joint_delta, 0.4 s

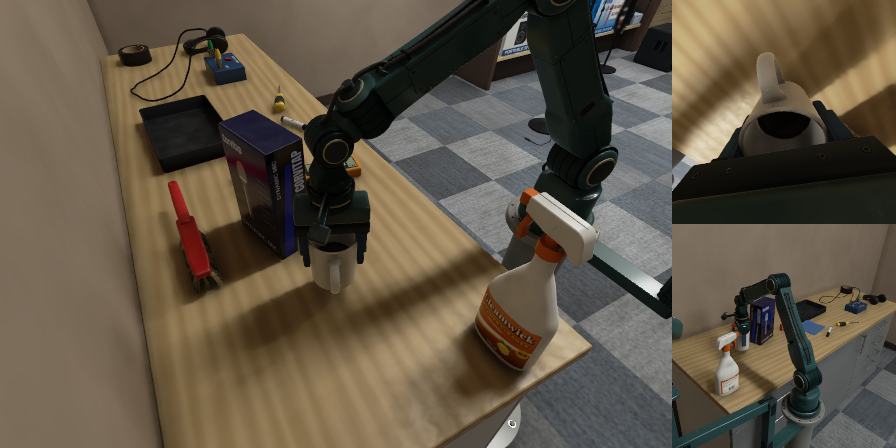R joints 8 30 95 0 54 106, 477 -66 83, 0 0 -100, 91 -41 0, 78. Camera 663 326 555, -32 -66 -68, -89 46 -2

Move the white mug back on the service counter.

R503580416498503555490
